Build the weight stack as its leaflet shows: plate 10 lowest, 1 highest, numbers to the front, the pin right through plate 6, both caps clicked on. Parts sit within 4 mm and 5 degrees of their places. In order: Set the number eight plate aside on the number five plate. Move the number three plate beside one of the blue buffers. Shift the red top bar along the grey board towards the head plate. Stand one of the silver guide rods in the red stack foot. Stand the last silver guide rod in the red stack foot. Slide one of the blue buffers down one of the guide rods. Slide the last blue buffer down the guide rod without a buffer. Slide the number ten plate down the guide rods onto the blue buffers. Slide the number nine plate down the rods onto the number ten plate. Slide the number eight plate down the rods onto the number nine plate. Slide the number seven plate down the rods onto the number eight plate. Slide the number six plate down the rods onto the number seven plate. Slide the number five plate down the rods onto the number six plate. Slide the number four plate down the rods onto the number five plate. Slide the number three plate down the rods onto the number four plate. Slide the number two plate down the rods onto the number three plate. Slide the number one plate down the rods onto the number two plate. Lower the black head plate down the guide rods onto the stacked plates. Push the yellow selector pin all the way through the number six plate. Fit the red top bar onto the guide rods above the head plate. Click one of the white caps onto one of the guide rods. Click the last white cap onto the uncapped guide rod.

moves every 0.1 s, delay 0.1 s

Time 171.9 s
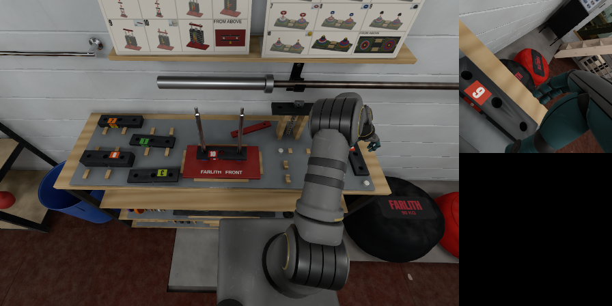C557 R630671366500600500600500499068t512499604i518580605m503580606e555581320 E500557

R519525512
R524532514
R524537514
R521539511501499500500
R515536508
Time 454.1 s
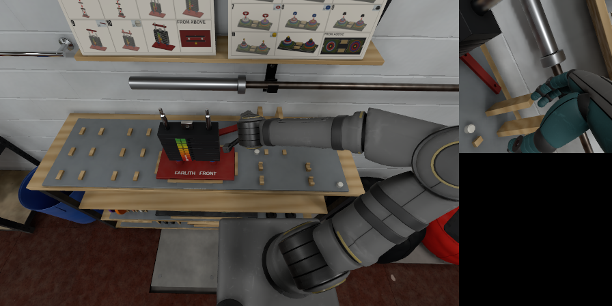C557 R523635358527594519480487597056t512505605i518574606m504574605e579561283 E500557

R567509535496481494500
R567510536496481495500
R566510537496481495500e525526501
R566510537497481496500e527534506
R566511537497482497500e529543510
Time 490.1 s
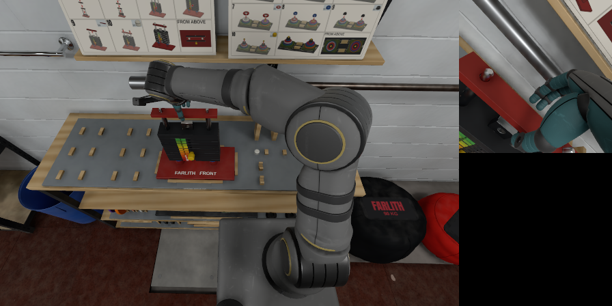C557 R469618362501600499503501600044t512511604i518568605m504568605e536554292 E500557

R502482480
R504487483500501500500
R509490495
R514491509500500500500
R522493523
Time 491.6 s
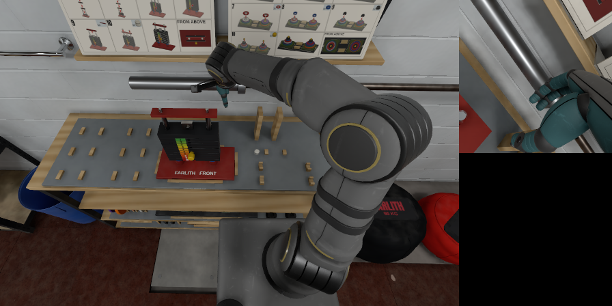C557 R501619376511599500491501600044t512511604i518568605m504568605e546551287 E500557

R539564498502492492500
R536567496502492493500e506510521
R533568495502493493500e504513526
R531569494502493494500e503516530
R529568493502494494500e503520533
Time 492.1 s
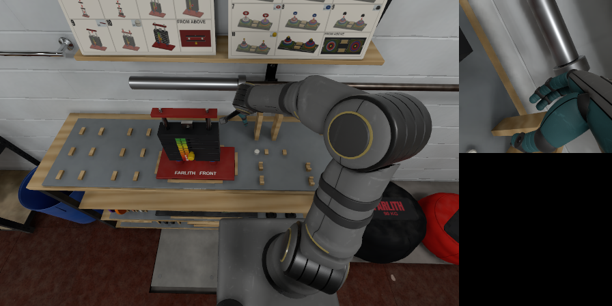C557 R517644377521598504480501598044t512511604i518568605m504568605e549554292 E500557

R526564492502494495500e506523535
R523558493502495495500
R519548494
R514537495
R509523497
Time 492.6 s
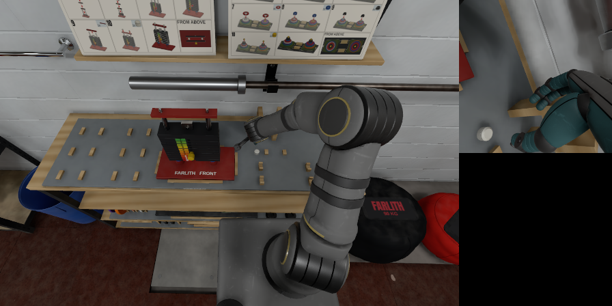C557 R527669374528596507473500596044t512511604i518568605m504568605e552562304 E500557

hold
hold
hold
hold
hold
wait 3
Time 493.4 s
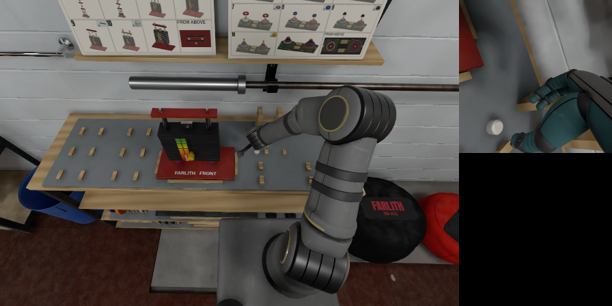C557 R529675374528596508473500596044t512511604i518568605m504568605e554565308 E500557

hold
Ri500501500m500499500
Rt500495501i499506501m500492498
Rt500487501i497514501m501476482
Rt501482499i496517499m501471466
Rt501484498i496514498m501480466
Ri498508498m500493477
Rt500495499i499504499m501498491
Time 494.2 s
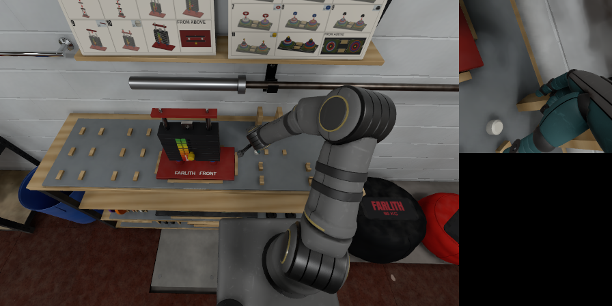C557 R529675374528596508473500596057t513493604i514587605m505538571e554565308 E500557

Rm501499494
hold
R503503500t500505501i499495501m500500497
R506512501t500510501i500489501
R510523502500499500500t500511501i500489501
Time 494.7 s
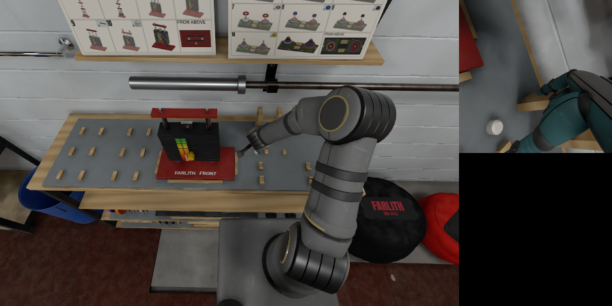C557 R529675374528596508473500596056t513492604i513586605m505537563e554566308 E500557

R513533502t500512500i500488500
R512537502t500511500i500489500
R508535501t500509500i500494500
R504531499i500495500
R502525499i500496500
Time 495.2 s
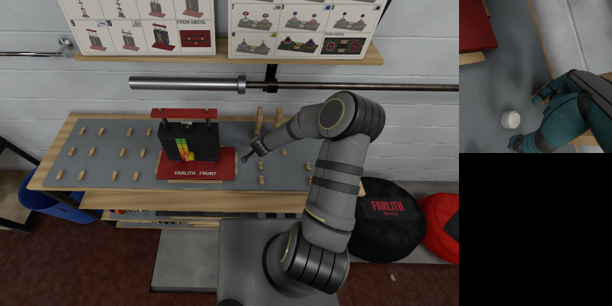C557 R533688375528596508472500596032t513509605i513570605m505537563e559575314 E500557

R501518498t500515498i501483498m500500498
R501510499t500499500i500498500m500499500
Rt500498500i500504500
Ri499508501m500500501
hold
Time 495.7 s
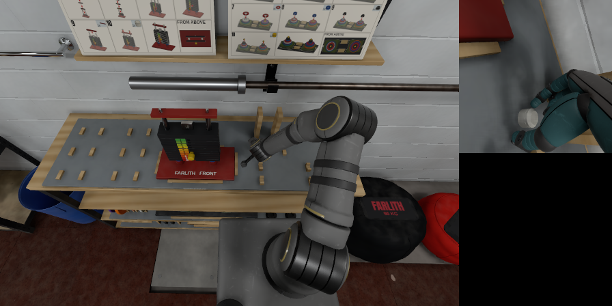C557 R533694375528596508472500596026t513512605i513565605m505536562e561581318 E500557

hold
Rt500504500i500497500
Rt500506500i500495500
Ri500495500
Rt500505500i500495500
Rt500504500i500494500
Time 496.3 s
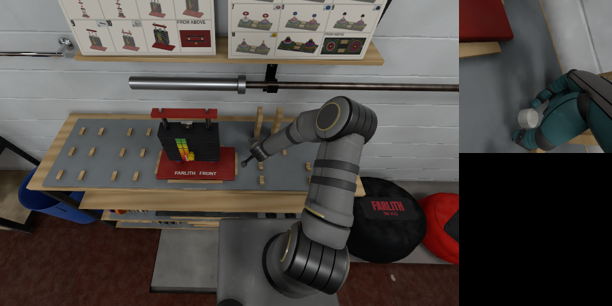C557 R533694375528596508472500596022t513515605i513563606m505537562e561581318 E500557

Rt500504500i500494500
Rt500504500i500494500
Rt500505500i500494500
Rt500505500i500494500
Rt500505500i501493500
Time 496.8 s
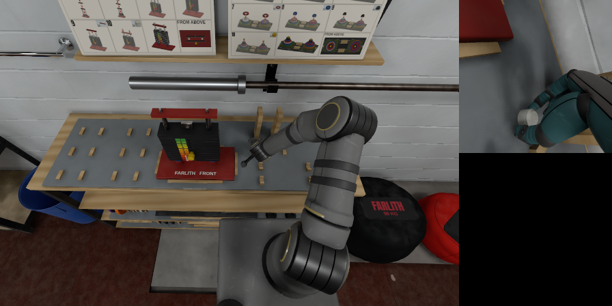C557 R533694375528596508472500596013t513521605i513556606m505537563e561581318 E500557

Rt500505500i501493500
Rt500506498i501492497m500500499
Rt501513496i502485494m500500497
Rt502519493i504481491
Rt501514496i502488496m500500497
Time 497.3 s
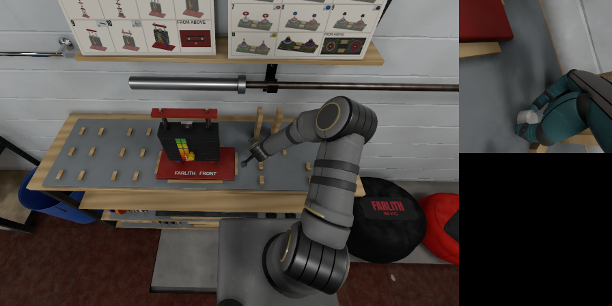C557 R533694375528596508472500596008t513523605i513551605m505537561e561581318 E500557

Rt500509498i500493498m500500497
Rt501510497i498491497
Rt502509498i500492498m500500497
hold
Rm500500497
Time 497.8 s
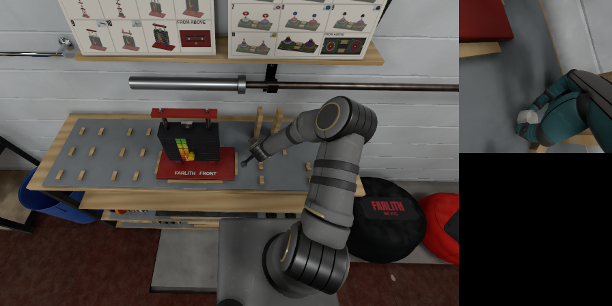C557 R533694375528596508472500596008t513523604i513552606m505537557e561581318 E500557

Ri501492497
R501497499
R501489500m500501498
R499478500
R494465501
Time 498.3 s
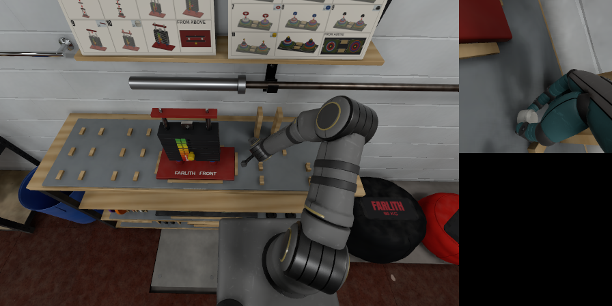C557 R533693375528596508472500596009t514524605i513552605m505537554e561581318 E500557

R488455503
R480446505501498501500
R474439506501497502500
R470435506501495502500
R467433506501495503500
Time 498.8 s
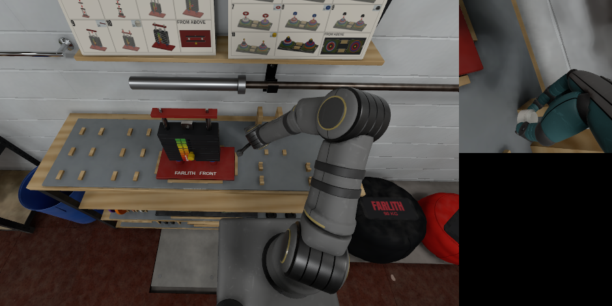C557 R527675377527596510470499595009t514524605i513552605m505538553e555568310 E500557

R465434505502494503500t499508498
R463434505502494503500
R461436504502493503500
R459437503502492502500
R457439501501491502500
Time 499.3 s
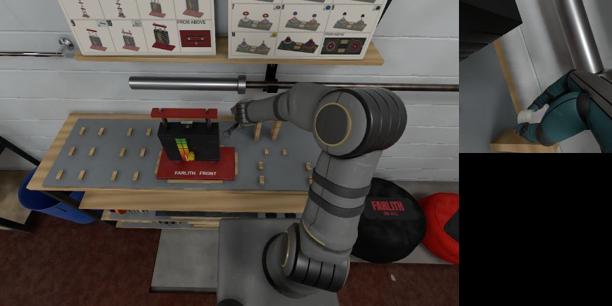C557 R512649380523596514462496593009t513524604i513552605m505538553e547556297 E500557

R454442499501491501500
R451445497500491500500
R447449494500490499500
R444453490499489499500
R441458486499489498500
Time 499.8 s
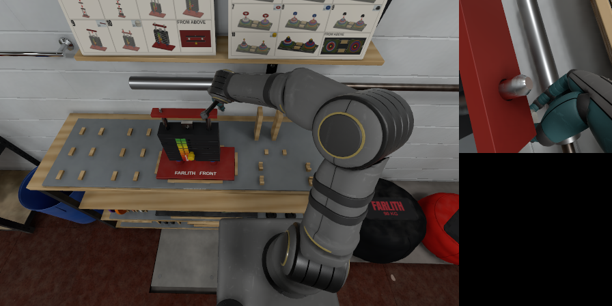C557 R493628380521596518451495587009t513524604i513552605m505538553e545554292 E500557

R439462482499489498500
R437466478499490497500
R438469474499491497500e478512517
R441472472499493498500
R448475472499495499500
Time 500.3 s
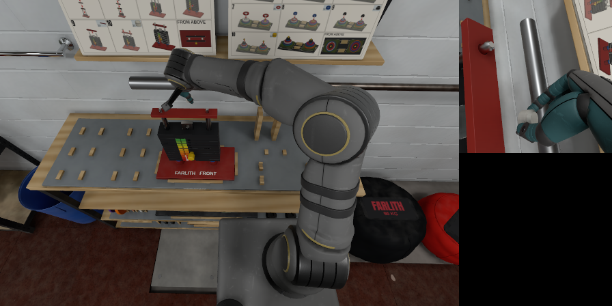C557 R469614373522596519439498580009t513524604i513552605m505538553e540556296 E500557

R455479473499497499500
R464487476
R471494479t501508498
R482498486
hold
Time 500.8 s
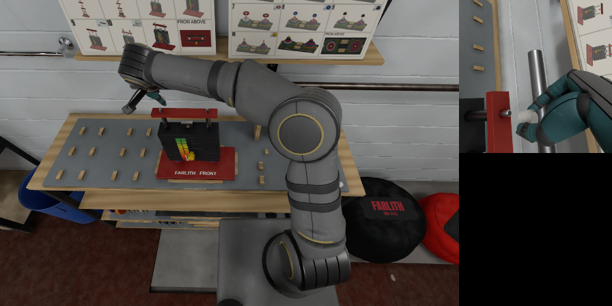C557 R452609364523596518437500577009t513524604i513552605m505538553e531559298 E500557

hold
hold
hold
R502504498
R503508497
hold
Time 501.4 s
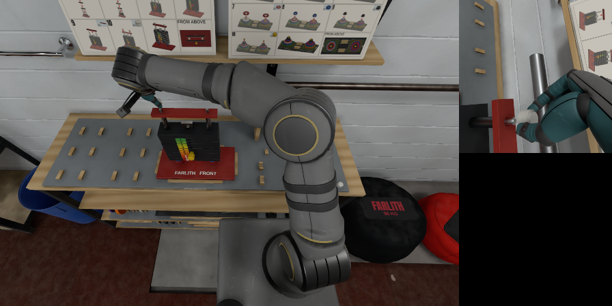C557 R451609362523596519437500577009t513524604i513552605m505538553e530559298 E500557

R502504498
hold
hold
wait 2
R502502499
R502506499501500500500
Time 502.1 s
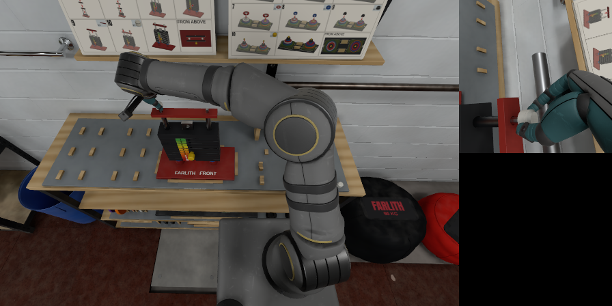C557 R451611362523596519437500577009t513524604i513552605m505538553e530559298 E500557

R502510499
R502511498
R502509498
R502507498501500500500
Rt501509497
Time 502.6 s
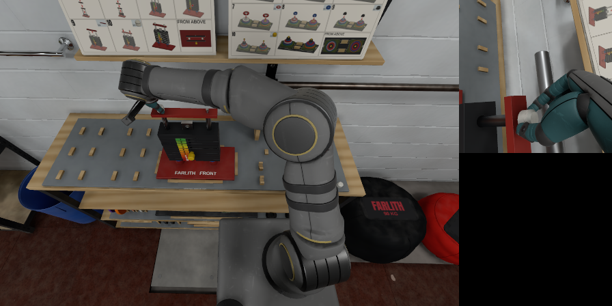C557 R451615362523595519437499577009t513524604i513552605m505538553e530559298 E500557

Rt502511497i502489497
R501503499t502513496i502487496
Rt502515496i502485495
Rt503516495i503484494
Rt503518494i503482493
R502502499
R502498499
R502494499
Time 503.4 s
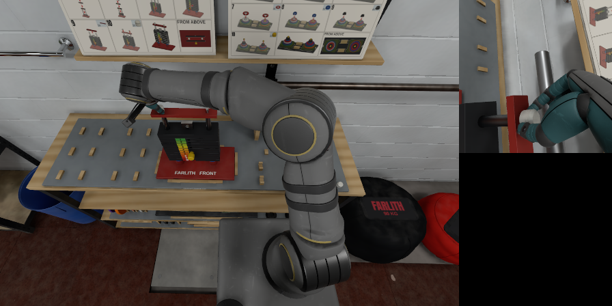C557 R451616362523595520437499578008t512525604i513552605m505538553e529559299 E500557

R502494499
hold
R502495498t502513496i502488496
Rt502515495i502486495
Rt502516495i503484495
Rt502518494i503482493
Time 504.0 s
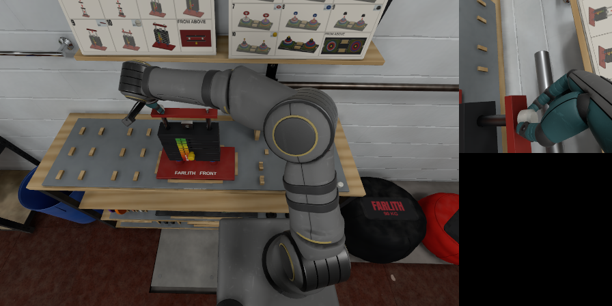C557 R451615362523595520437499577008t514524604i513552605m505538553e530559298 E500557

Rt501514496i502486495
Rt500505499i500496499
Rt500499500i500501500
Rt500499500i500502500
Rt500498500i500502500
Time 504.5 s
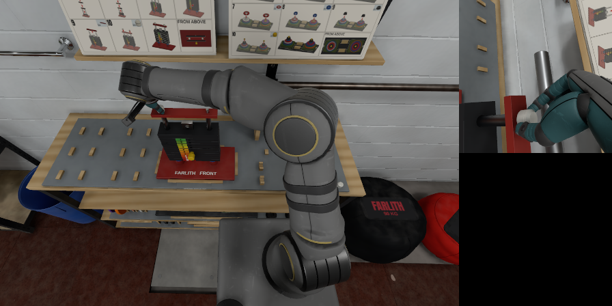C557 R451615362523595520437499577010t514523604i513553606m505538553e530559298 E500557

Rt500498500i500502500
Rt499494500i500506500m500500501
Rt499490500i500512500m500501503
Rm500500505
Rt499494500m500500505
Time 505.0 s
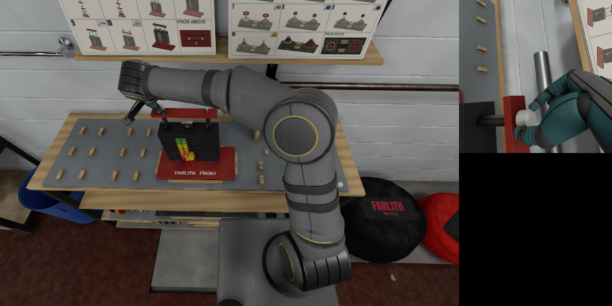C557 R451614362523595520437499578016t514519604i513558606m505538553e530559298 E500557

Rm500500505
Rm500499504
Rm500499503
Rm500499502
hold
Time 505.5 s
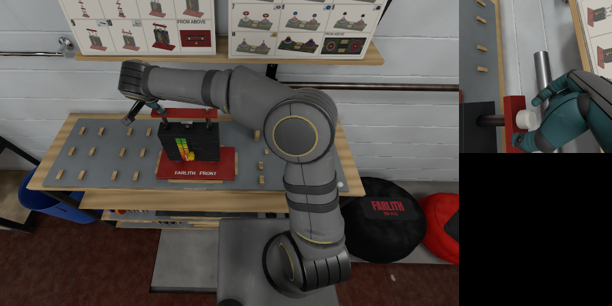C557 R451614362523595520437499578028t513511604i513567606m505537562e530559298 E500557

hold
R499489497t500495500i500505500
R498481495i500506500
R498476494
R503477494
R513480496
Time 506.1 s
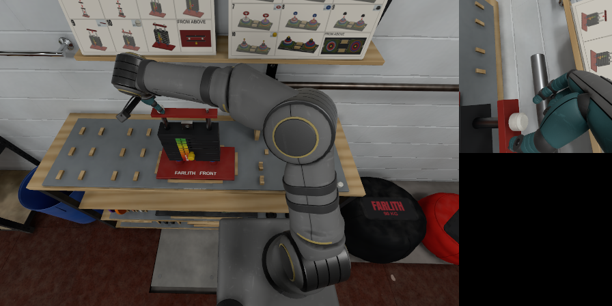C557 R450610361523595520437499578035t513507604i513572606m505537562e529558297 E500557

R523484499500501501500
R534490501501502501500
R542497503501503501500e521488484
R552503505502504501500e523485477
R561507507503505501500e522484468
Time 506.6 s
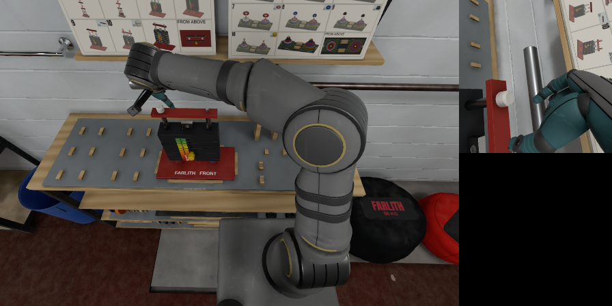C557 R460605362522595521438498579036t513506604i513573606m505537562e535554292 E500557

R568509507504506502500e516483458
R573509507505507503500
R575508507506508503500
R576506508506508503500
R577504507507509504500
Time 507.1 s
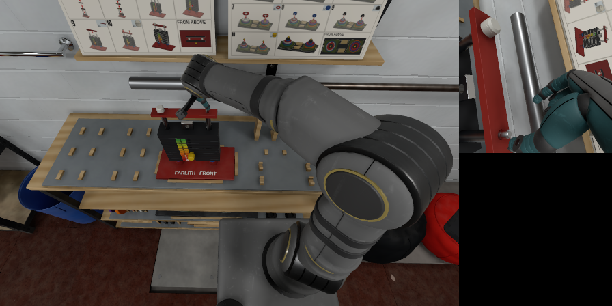C557 R486609365521595525445490583036t513506604i513573606m505537562e540548274 E500557

R578500507507509505500
R578497506507509505500
R578496505507509505500
R578496505506509504500
R579496504505510504500
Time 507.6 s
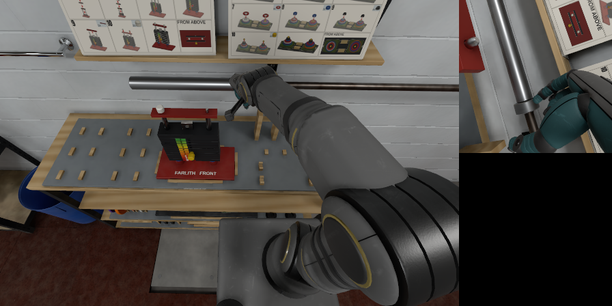C557 R514610369518593531456480587036t513506604i513573606m505537562e538547260 E500557

R579496503504510504500
R579497502503510504500
R579500501502510503500
R579502501500511503500
R578505499499511502500
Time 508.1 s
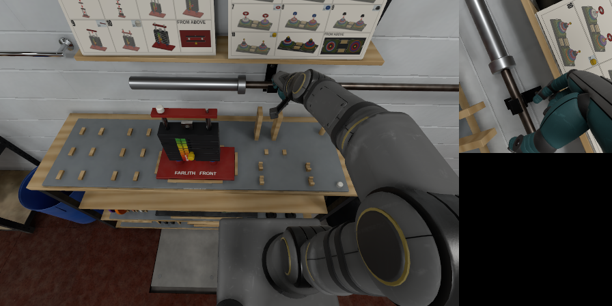C557 R543610371517593533469473591036t513506604i513573606m505537562e544547257 E500557

R576508497497511501500
R572513493497510500500
R566516491496509500500
R560521489495508500500
R555525487495508499500
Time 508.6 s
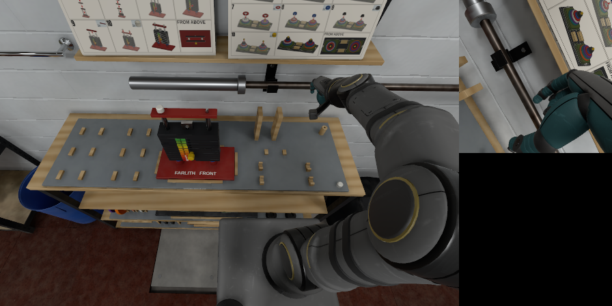C557 R571614369519594527482477595036t513506604i513573606m505537562e548547261 E500557

R550530484494508499500
R546535481494508498500
R543541478493508498500
R540547475492508498500
R537552472492508498500
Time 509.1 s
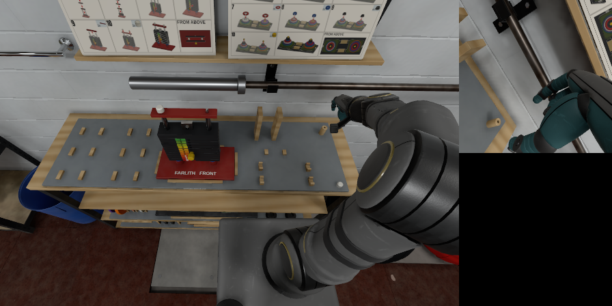C557 R589627363523596517491485598036t513506604i513573606m505537562e549547269 E500557

R534556469492508497500
R531559467493507497500
R528561466493505497500
R525562465494503497500
R522561466495502497500
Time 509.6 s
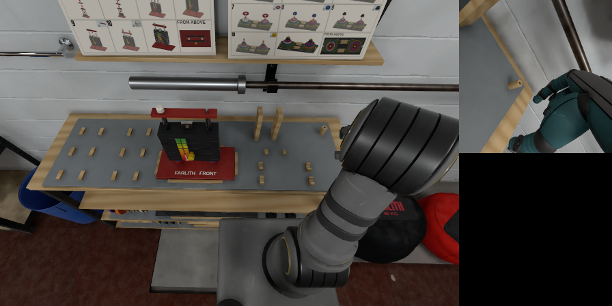C557 R602650351527596505500495600036t513506604i513573606m505537562e549550283 E500557

R520557468496501497500
R518551471497501498500
R515542475
R511533480
R507520487
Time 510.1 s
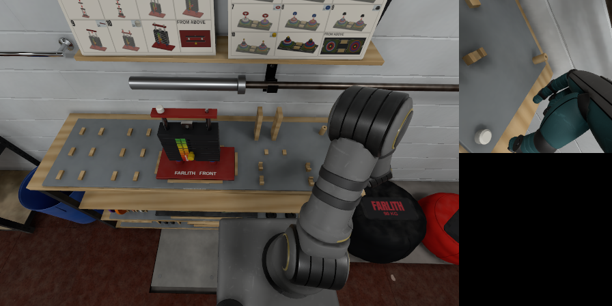C557 R608669340529596500501500600036t513506604i513573606m505537562e554560301 E500557

R504510493
hold
hold
hold
R506495505t500504500i500499500
R511493511t500505500i500497500
